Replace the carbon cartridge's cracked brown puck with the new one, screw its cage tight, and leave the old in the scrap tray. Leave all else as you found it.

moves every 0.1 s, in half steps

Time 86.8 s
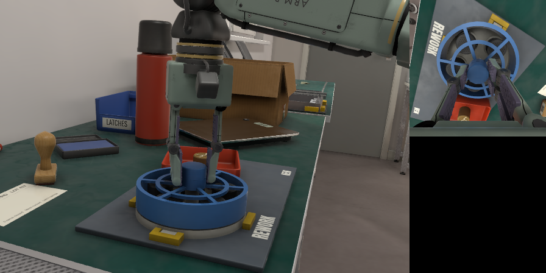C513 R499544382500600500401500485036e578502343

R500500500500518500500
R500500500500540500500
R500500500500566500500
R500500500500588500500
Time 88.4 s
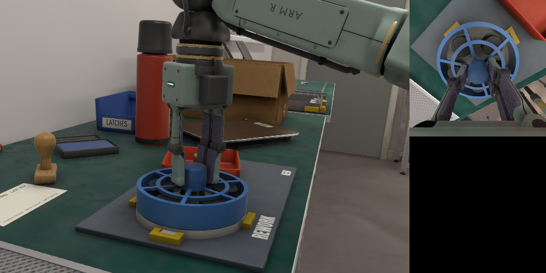C513 R499544382500600500589500546036e576509342

R500500500500616500500
R500500500500614500500e502498500
R500500500500614500500e504496500
R500500500500616500500
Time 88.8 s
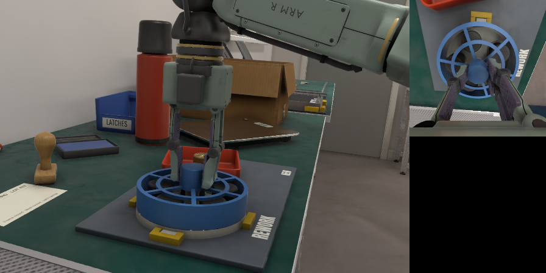C513 R499544382500600500594500467036e576508342

R500500500500606500500e500506498
R500500500500596500500e502492502
R500500500500580500500
R500500500500566500500
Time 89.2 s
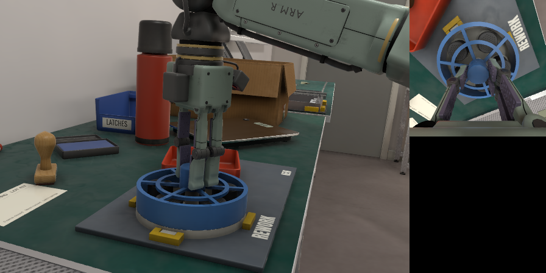C513 R499544383500600500558500418036e576508342

R500500500500552500500
R498500498500542500500
R496502498500526502500
hold
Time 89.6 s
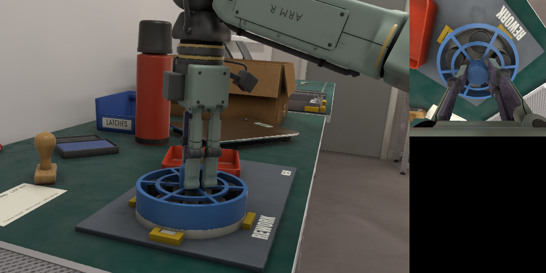C513 R499544382500600500538500408036e575510341

hold
R498502500500520500500e502498500
R498502500500534500500e504488502
R498502500500542500500e506480504
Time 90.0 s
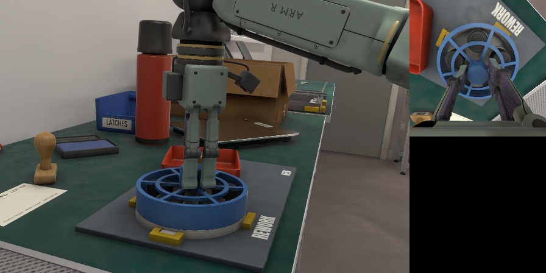C513 R499544382500600500526500404037e576509342

R498502500500542502500
R498502500500532502500
hold
hold
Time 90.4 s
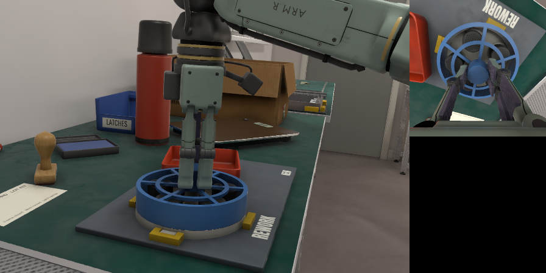C513 R499544382500600500512501401036e577508342

R500502500500506500513
hold
hold
hold
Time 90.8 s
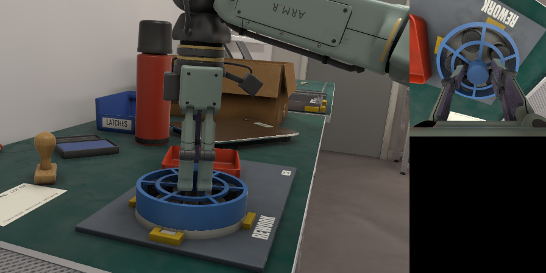C513 R499545382500600501510501401049e577508341

R500496502500502500531
R500488500
R500478500
R500460500498500502500
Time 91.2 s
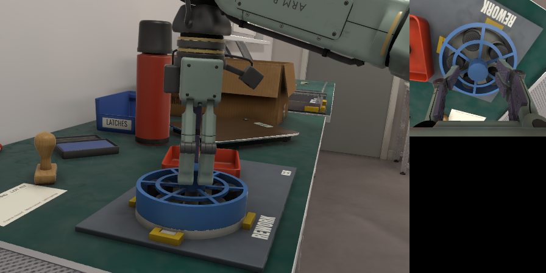C513 R499542382499600501509501400068e576507342

R502444502498500506500
R512430503495500516500
R524430505493500526500e543474486
R534440508493500528500e549484480
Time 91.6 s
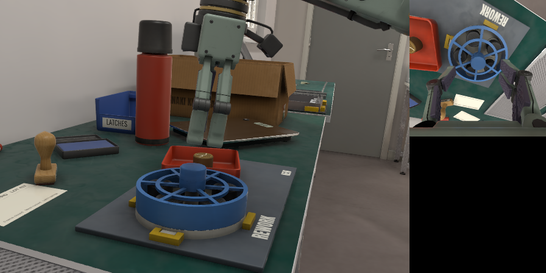C513 R502528383486599497509498400080e581501342

R536454508495500524500e547490480
R530470507497500516500e531498484
R520482505496500510500e515506489
R510494504e504510494
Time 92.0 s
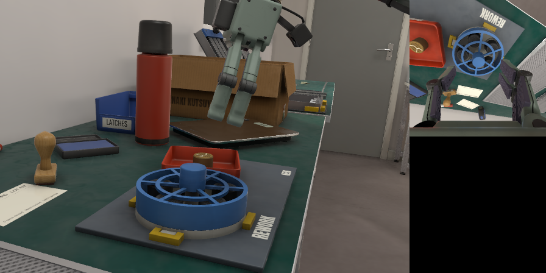C513 R508522385475597494509496401080e588500338

hold
hold
hold
hold
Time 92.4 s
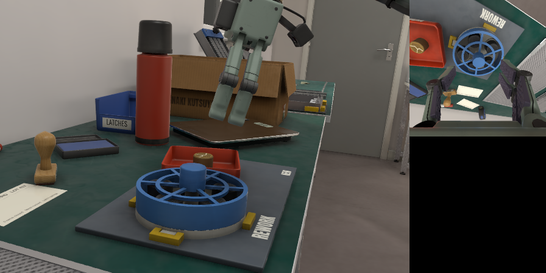C513 R508522385475597494509496401080e588501338

hold
hold
hold
hold
